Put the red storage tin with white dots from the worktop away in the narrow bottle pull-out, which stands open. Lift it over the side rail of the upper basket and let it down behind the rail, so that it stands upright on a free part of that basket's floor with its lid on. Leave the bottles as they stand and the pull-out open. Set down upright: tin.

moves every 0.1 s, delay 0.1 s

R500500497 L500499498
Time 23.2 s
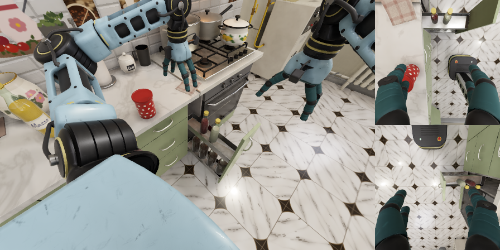C552 R574567324500600500433500574112t519434631i519566631m481566631r481434631e571530249 L497575365500600500567500426112t519566631i519434631m481434631r481566631e431541332

L497500499501497500500
L491501499502493499500
L483503500503488499500
L475505500505483498500
L470507501505479498500
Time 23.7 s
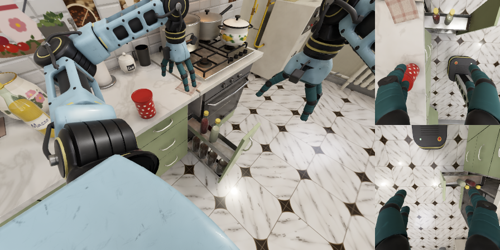C552 R575567324500600500433500574112t519434631i519566631m481566631r481434631e571531249 L494576365500600502573501431112t519566631i519434631m481434631r481566631e428546330

L467508501506477498500e480532485
L465509501506476498500e480529482
L464510501506476499500e480525480
L463510501506476499500e480523478
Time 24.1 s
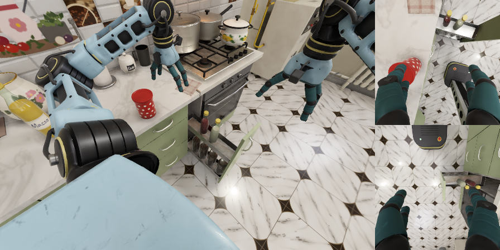C552 R575568324500600500433500574112t519434631i519566631m481566631r481434631e571531249 L484579366502600508587502451112t519566631i519434631m481434631r481566631e422556325

L462510502506476499500e481520477
L462511502506476499500e479516474
L462512502507476498500e478512471
L462513502507476499500e478507470
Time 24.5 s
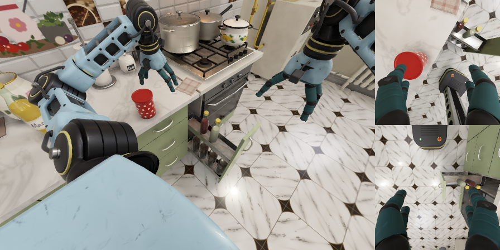C552 R575567324500600500433500574112t519434631i519566631m481566631r481434631e571531249 L473582367501599515597503474112t519566631i519434631m481434631r481566631e416562318

L461513503507477499500e479504469
L462513503506477499500e481500470
L464513504506479499500e483499471
L468513504505482499500e485495474
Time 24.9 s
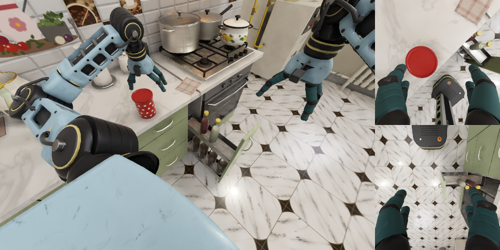C552 R575567324500600500433500574112t519434631i519566631m481566631r481434631e571530249 L461586369499598522600501499112t519566631i519434631m481434631r481566631e409563308

L473512504504485499500e489495480
L480509503503490499500e492496485
hold
hold
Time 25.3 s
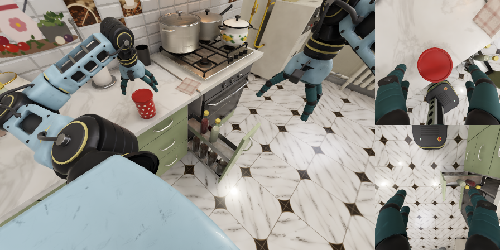C552 R575567324500600500433500574112t519434631i519566631m481566631r481434631e571531249 L453590370496597525599500514112t519566631i519434631m481434631r481566631e406562303

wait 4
L500499498
L500498497
hold
hold
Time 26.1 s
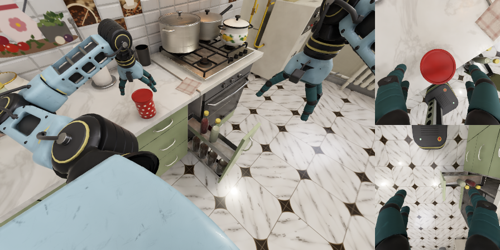C552 R575567324500600500433500574112t519434631i519566631m481566631r481434631e571531249 L453590370496597526599500515112t519566631i519434631m481434631r481566631e406562302

hold
L500501498
L501511500
L501522501
L501533505
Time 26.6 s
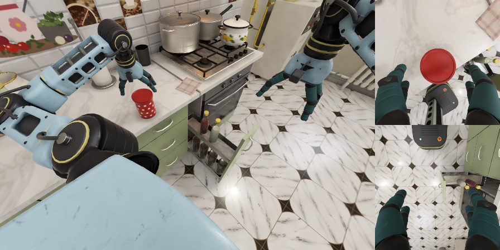C552 R575567324500600500433500574112t519434631i519566631m481566631r481434631e571531249 L453592370496597526599500515112t519566631i519434631m481434631r481566631e406562302

L499539507e499501497
L499536507e501503500
L499529506
L500518503
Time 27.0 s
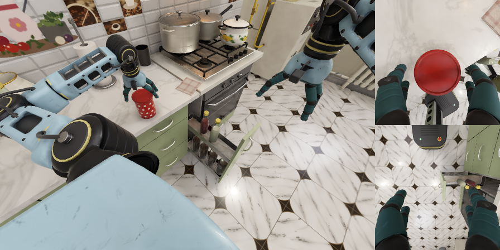C552 R575567324500600500433500574112t519434631i519566631m481566631r481434631e571531249 L453603373496597525599500515112t519566631i519434631m481434631r481566631e406562301

hold
hold
Lt500495500i500505500m500505500r500495500
hold
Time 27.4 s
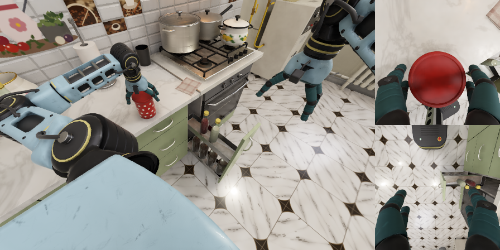C552 R575567324500600500433500574112t519434631i519566631m481566631r481434631e571531249 L453607374496597526599500515112t519566631i519434631m481434631r481566631e406562301

Lt500495500i500505500m500505500r500495500
Lt500495500i500505500m500505500r500495500
Lt500495500i500505500m500505500r500495500
Lt500496500i500504500m500504500r500496500
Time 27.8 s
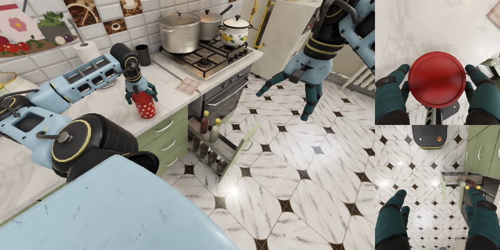C552 R575567324500600500433500574112t519434631i519566631m481566631r481434631e571531249 L453607374496597526599500515099t519557631i519442631m481442631r481558631e406562301

Lt500496500i500504500m500504500r500496500
Lt500496500i500504500m500504500r500496500
Lt500496500i500504500m500504500r500496500
Lt500501500i500499500m500504500r500496500
Lm500504500r500496500
Lm500504500r500496500
Lm500504500r500496500
Lm500499500r500496500
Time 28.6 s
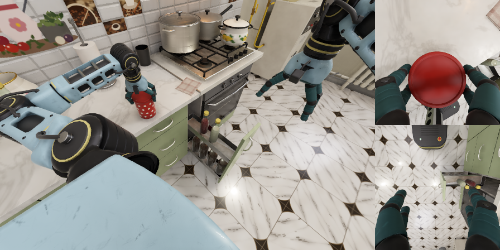C552 R575567324500600500433500574112t519434631i519566631m481566631r481434631e571531249 L453607374496597526599500515096t519555631i519444631m481449631r481549631e406562301

Li500501500m500501500r500499500
Lt500489501i500517502m500516500r500485500
Lt500478501i500533501m500533498r500469498
Lt500472499i500543496m500543493r500458493
L500498499i500541496
L500491499
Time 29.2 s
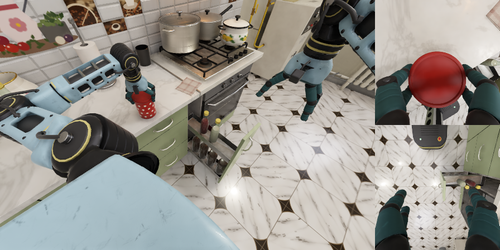C552 R575567324500600500433500574112t519434631i519566631m481566631r481434631e571531249 L453607374496597526599500515084t519550631i519449632m481453631r481546631e406562301

L500481499r500460493
L503470498
L506464498
L511465497
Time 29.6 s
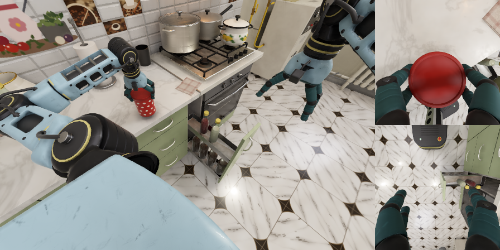C552 R575567324500600500433500574112t519434631i519566631m481566631r481434631e571531249 L453600373496596526599500515084t519549631i519449632m481453631r481546631e406561302

L514470497e507496516
L512480498e506498513
L507488498
hold
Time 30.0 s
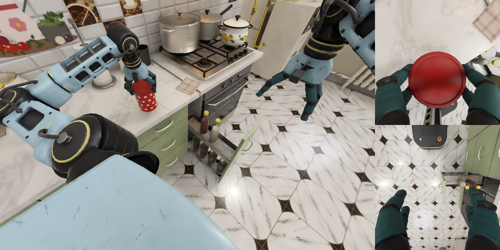C552 R575567324500600500433500574112t519434631i519566631m481566631r481434631e571531249 L457592373496597526599500515084t519549631i519449632m481453631r481546631e408560306

hold
hold
hold
L511499498500505500500
L522499497500511500500
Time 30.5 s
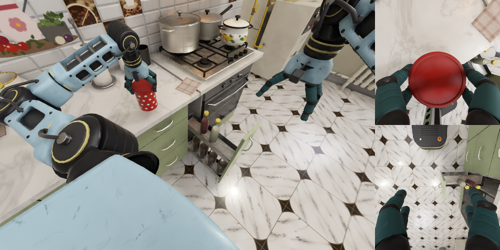C552 R575567324500600500433500574112t519434631i519566631m481566631r481434631e571531249 L457592373496597526599500515084t519549631i519449632m481453631r481546631e408560306

L535499496500518500500
L543499495500523500500
L548499495500525500500
L550499495500526500500
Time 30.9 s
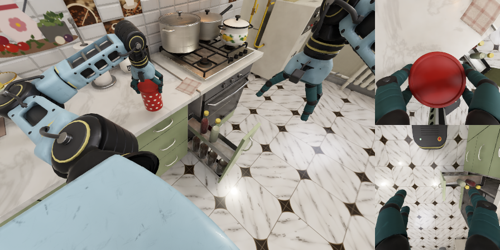C552 R575567324500600500433500574112t519434631i519566631m481566631r481434631e571531249 L467592373501597526600500497084t519549631i519449632m481453631r481546631e411558311

L551500495500527500500
L551500495500527500500
L551500495500527499500
L551500495501527499500
